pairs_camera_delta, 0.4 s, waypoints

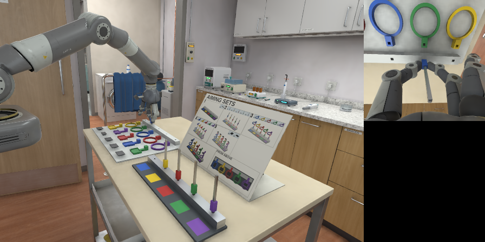R -175 -16 1276, -2 93 35, -54 -31 78, 8, tips 0 -16 175, 30 108 170, 0 15 178, -30 114 165. Base. Camera 431, 5 -96 -29

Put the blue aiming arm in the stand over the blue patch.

position x=+0 y=-12 z=-4 grip=-8 thumb thumb_x=+0 thumb_y=+15 thumb_z=-7 index index_x=+0 index_y=+0 index_z=+0 middle middle_x=+0 middle_y=-24 middle_z=-11 ring ring_x=+0 ring_y=-13 ring_z=+8 | base forward=+0 left=+0 turn_left=+0.0
